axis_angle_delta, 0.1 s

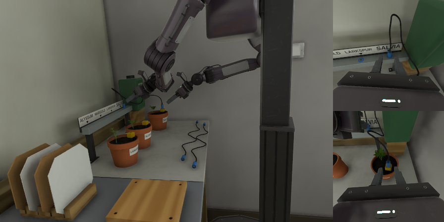R 452 -184 963, 79 20 -58, 28 -96 4, 32. L 615 -28 998, 87 8 -49, 5 -100 -7, 32. Base. Camera -110 897 1165, 47 -86 -21, -88 -46 -8

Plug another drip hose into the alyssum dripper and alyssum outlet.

right position: -2.0 -0.5 0.3; rotation: -0.83 0.36 0.43 7.8; gripper: 3.5
left position: -1.1 1.6 2.2; rotation: 0.83 0.43 -0.36 9.0
base: 0.0 0.0 0.0
